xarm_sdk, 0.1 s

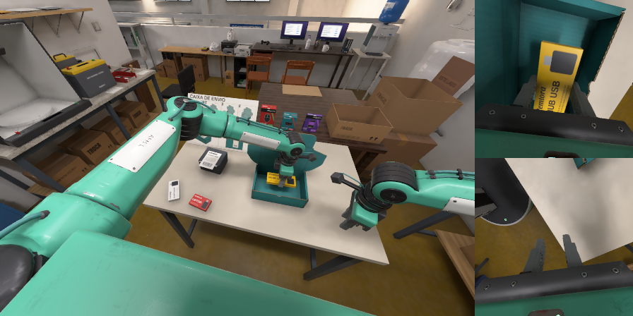R 409 -268 178, -1 0 -100, 94 -34 -1, 30. L 587 -73 98, -1 0 -100, -100 -4 1, 53. Base. Camera 134 17 679, 67 16 -73, 24 -97 0
right.set_servo_cartesian([408.7, -267.8, 178.2, -179.4, 0.0, 70.4])
right.set_gripper_position(231)
left.set_servo_cartesian([587.0, -73.4, 97.7, 179.6, 0.2, -87.5])
left.set_gripper_position(413)
base.move(0.0, 0.0, 0.0)

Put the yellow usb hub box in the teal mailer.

right.set_servo_cartesian([408.7, -267.7, 178.3, -179.5, 0.0, 70.4])
left.set_servo_cartesian([585.6, -72.9, 75.7, 179.7, 0.1, -87.4])
left.set_gripper_position(338)
base.move(-0.1, 0.0, 0.0)
